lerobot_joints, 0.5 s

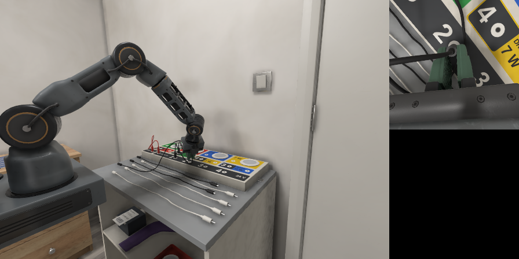R joints 18 49 91 49 44 -116, 589 -73 862, 27 45 -85, 86 -50 1, 12. Torso joints 512. Base. Camera -15 -639 1140, 74 65 -18, 66 -75 -3
{"j1.pos": 18.3, "j2.pos": 48.6, "j3.pos": 91.3, "j4.pos": 48.6, "j5.pos": 43.6, "j6.pos": -115.5, "grip.pos": 12, "t1.pos": 511.8, "forward.pos": 0.0, "left.pos": 0.0, "turn_left.pos": 0.0}

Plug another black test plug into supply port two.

{"j1.pos": 18.2, "j2.pos": 49.8, "j3.pos": 90.6, "j4.pos": 48.6, "j5.pos": 43.5, "j6.pos": -115.4, "grip.pos": 0, "t1.pos": 511.8, "forward.pos": 0.1, "left.pos": 0.0, "turn_left.pos": 0.0}
